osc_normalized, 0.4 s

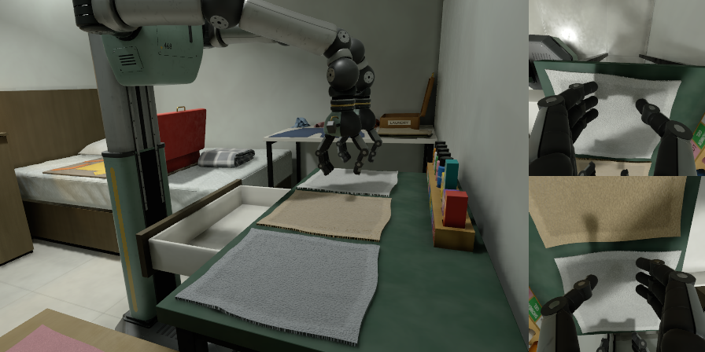R 668 -69 912, 0 0 -100, -100 3 0, 56, tips 0 -38 145, 23 36 147, 0 36 146, -23 36 146. L 680 116 904, -1 0 -100, 100 -3 -1, 55, tips 0 37 145, 23 -36 146, 0 -36 146, -23 -35 146. Base. Camera 839 -923 1121, -41 88 -25, 91 41 -5

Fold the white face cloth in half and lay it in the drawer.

[-0.005, 0.007, -0.058, 0.000, 0.000, 0.000, 0.11, 0.000, 0.000, 0.000, 0.000, 0.000, 0.000, 0.000, 0.000, 0.000, 0.000, 0.000, 0.000, -0.018, -0.013, -0.041, 0.000, 0.000, 0.000, 0.12, 0.000, 0.000, 0.000, 0.000, 0.000, 0.000, 0.000, 0.000, 0.000, 0.000, 0.000, 0.000, 0.000, 0.000, 0.000]
